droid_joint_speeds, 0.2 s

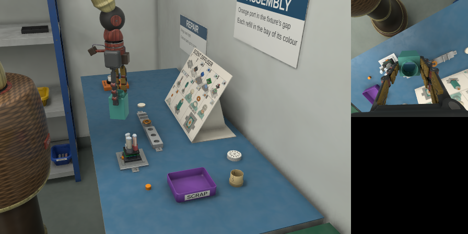R joints -23 7 41 108 2 23 34, 424 175 197, 0 2 -100, 23 97 2, 56. Torso joints 366. Base. Camera 505 -951 670, 10 89 -45, 99 -11 1

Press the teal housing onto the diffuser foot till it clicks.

[0.63, -0.05, -0.04, 0.03, 0.04, 0.07, -1.61, 0.64, 0.000, 0.000, 0.000, 0.00]
